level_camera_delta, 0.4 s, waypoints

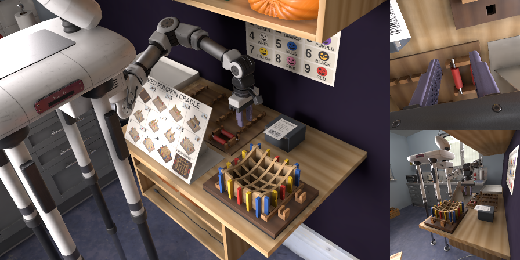R 88 867 1132, 0 100 0, -73 0 -68, 36. Base. Camera 1034, -7 62 78, 99 11 0

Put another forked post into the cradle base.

R412500617500500501500 B500500500
